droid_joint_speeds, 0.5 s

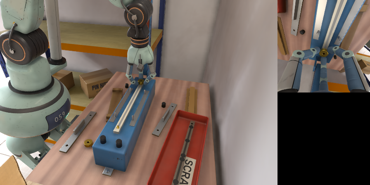R joints -10 8 118 10 43 -166, 371 107 105, -1 15 -99, -98 18 4, 25, tips 0 -20 147, 18 10 147, -18 10 147. Torso joints 208. Base. Camera 570 -490 453, -28 79 -54, 94 33 1

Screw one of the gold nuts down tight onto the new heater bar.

[-0.01, 0.00, 0.00, -0.02, 0.00, 1.54, 0.96, 0.000, 0.025, -0.013, -0.034, -0.018, -0.018, 0.033, -0.018, -0.019, 0.000, 0.000, 0.000, 0.000]
